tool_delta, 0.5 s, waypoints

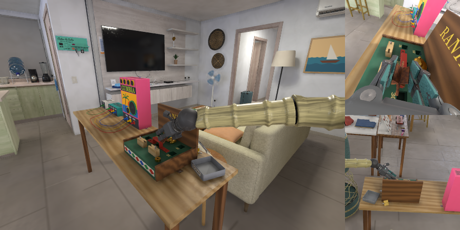R -45 332 722, -46 58 67, 82 0 57, 34. Base. Camera 432, 0 30 95, 100 0 0

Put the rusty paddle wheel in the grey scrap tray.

R427573436488500509495 B500500500
